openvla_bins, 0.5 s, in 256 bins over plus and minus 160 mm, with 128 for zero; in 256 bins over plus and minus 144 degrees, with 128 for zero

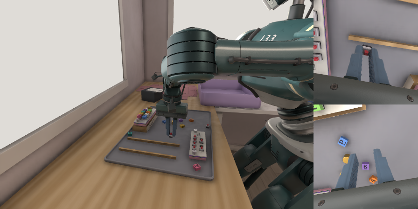R 64 -6 911, 0 94 33, 23 -32 92, 28. L 57 109 683, 0 94 34, -95 -10 30, 13. Base. Camera 390, 0 -94 -33

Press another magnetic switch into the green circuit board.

128 128 128 128 128 128 64 209 136 100 128 124 127 0 128 128 128
